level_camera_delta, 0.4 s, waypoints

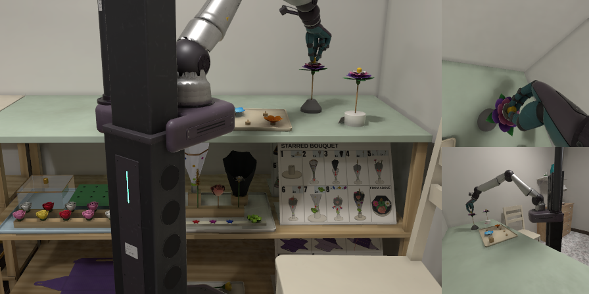R 344 259 1835, 0 100 0, 62 0 79, 8, tips 15 36 124, 23 58 124, 6 58 125, -10 43 56, -22 41 51. Base. Camera 1243, 0 31 95, 100 -1 0

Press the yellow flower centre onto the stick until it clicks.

R501506501500500500492t501515495i499492497m500492497r500500500l500500500 B500500500
